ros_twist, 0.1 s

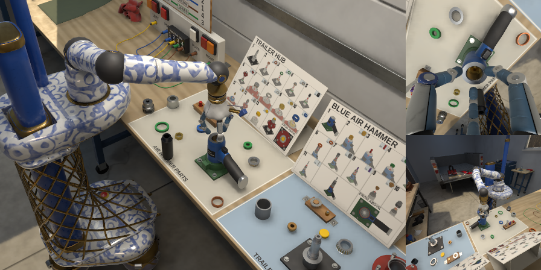R 344 -413 160, 2 -1 -100, -100 -7 -2, 47, tips 0 -31 146, 27 16 146, -27 16 147. Base. Camera -378 -1334 1231, 43 60 -68, 81 -58 0

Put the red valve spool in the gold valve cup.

twist: {linear: {x: 0.032, y: 0.084, z: 0.096}, angular: {x: -0.20, y: -0.14, z: 0.41}}
gripper: {position: 0.047}
thumb: {thumb_x: 0.000, thumb_y: 0.000, thumb_z: 0.000}
index: {index_x: 0.000, index_y: 0.000, index_z: 0.000}
middle: {middle_x: 0.000, middle_y: 0.000, middle_z: 0.000}
cmd_vel: {linear: {x: 0.000, y: 0.000}, angular: {z: 0.00}}
